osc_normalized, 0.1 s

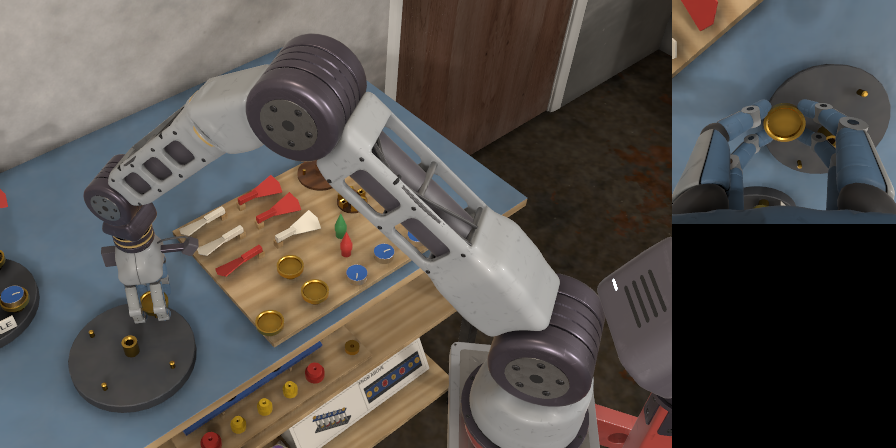R 869 -156 859, -2 0 -100, -26 97 1, 28, tips 19 -21 146, 18 23 146, -18 22 146, -18 -20 146. Camera 484 620 1906, 8 -68 -73, -99 -12 0

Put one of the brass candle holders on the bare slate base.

[0.002, 0.000, -0.023, 0.000, 0.000, 0.000, 0.80, 0.000, 0.000, 0.000, 0.000, 0.000, 0.000, 0.000, 0.000, 0.000, 0.000, 0.000, 0.000]
